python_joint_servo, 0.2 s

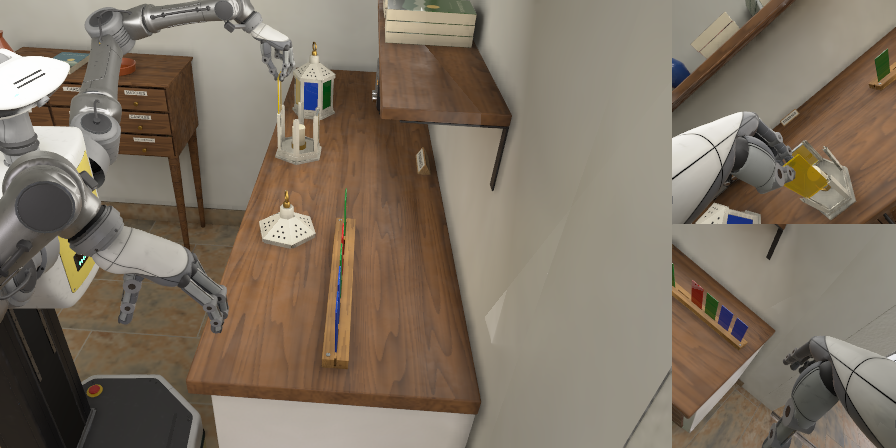R joints 9 101 36 113 -79 94 -148, 405 -389 1179, 0 0 -100, 100 0 0, 104, tips 9 -10 133, 25 112 135, 7 113 135, -11 113 131. L joints 71 118 -56 103 115 -59 -3, 506 609 1150, 9 1 -100, -98 17 -9, 0, tips 17 -43 134, 26 -57 135, 8 -56 135, -11 -46 60. Torso joints 619. Base. Camera 583 -923 1703, 6 82 -58, 100 -4 4
right.servo_j([0.165, 1.769, 0.628, 1.979, -1.379, 1.633, -2.583])
right.gripper.move(0.104)
right.move_thumb(0.009, -0.010, 0.133)
right.move_index(0.025, 0.112, 0.135)
right.move_middle(0.007, 0.113, 0.135)
right.move_ring(-0.011, 0.113, 0.131)
left.servo_j([1.233, 2.067, -0.982, 1.798, 2.002, -1.036, -0.044])
left.gripper.move(0.000)
left.move_thumb(0.017, -0.043, 0.134)
left.move_index(0.026, -0.057, 0.135)
left.move_middle(0.008, -0.056, 0.135)
left.move_ring(-0.011, -0.046, 0.060)
torso.move(0.619)
base.move(0.000, 0.000, 0.000)

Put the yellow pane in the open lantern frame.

left.servo_j([1.221, 2.073, -0.997, 1.811, 2.003, -1.008, -0.047])
left.move_thumb(0.017, -0.058, 0.129)
left.move_index(0.024, -0.051, 0.133)
left.move_middle(0.006, -0.049, 0.132)
